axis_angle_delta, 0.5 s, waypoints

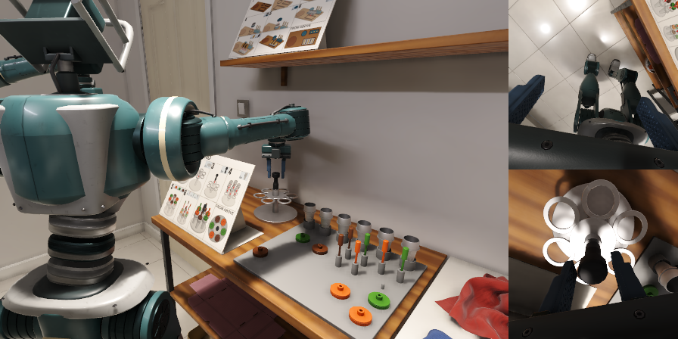R 536 -425 172, -1 0 -100, -6 -100 0, 42. L 309 170 389, 0 0 -100, 0 -100 0, 110. Base. Camera -552 -432 511, 96 8 -28, 8 -100 -1

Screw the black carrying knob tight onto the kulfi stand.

right position: 0.0 0.0 0.0; gripper: 0.0
